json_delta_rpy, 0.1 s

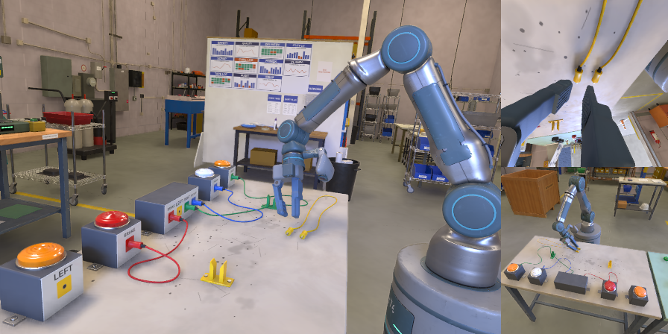R 443 -118 61, -4 55 -84, -87 39 30, 22. Base. Camera 546 781 384, 3 -98 -22, -100 -5 7

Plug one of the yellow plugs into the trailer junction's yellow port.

{"arm": {"position": {"x": -0.5, "y": 0.0, "z": -2.6}, "rotation": {"roll": 0.0, "pitch": 0.0, "yaw": 0.3}}}
